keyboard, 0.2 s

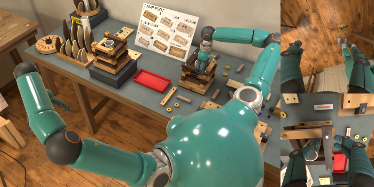R 296 942 1057, 0 100 -1, -56 0 -83, 36, tips 0 -27 145, 12 27 147, -12 26 147. L -391 754 601, 0 100 1, 84 -1 54, 126, tips 0 75 145, 12 -74 147, -12 -74 147. Base. Camera 1112, -4 73 69, 100 5 0

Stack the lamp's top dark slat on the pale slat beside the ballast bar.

R> f2 x1
